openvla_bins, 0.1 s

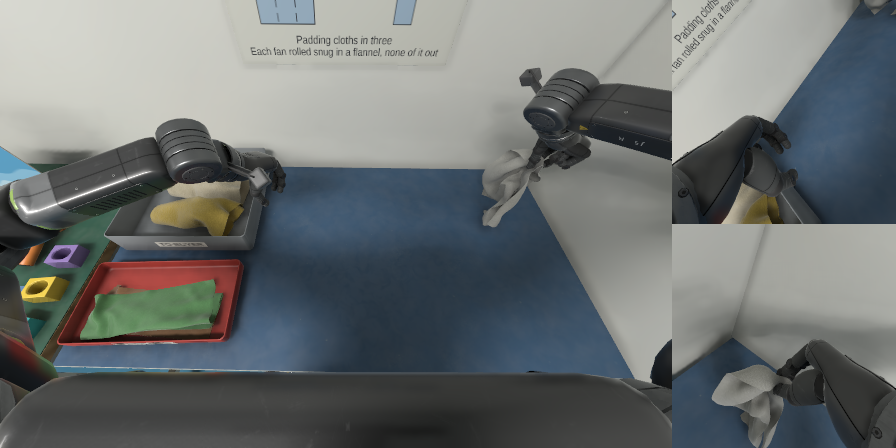R 481 -146 567, 8 42 90, 99 -15 -2, 0, tips 15 38 126, 24 51 126, 7 52 126, -10 43 56, -22 42 51. L -151 -70 554, 0 55 84, -43 75 -49, 31, tips 15 -24 124, 24 -70 125, 6 -70 125, -10 -40 66, -21 -39 59. Base. Head 0 55. Camera 1379, 0 -54 -84

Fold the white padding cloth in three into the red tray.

123 123 117 128 122 123 0 128 128 128 128 128 128 128 128 128 128 128 128 128 128 128 128 128 128 128 128 128 83 128 128 128 128 128 128 128 128 128 128 128 128 128 128 128 128 128 128 128 128
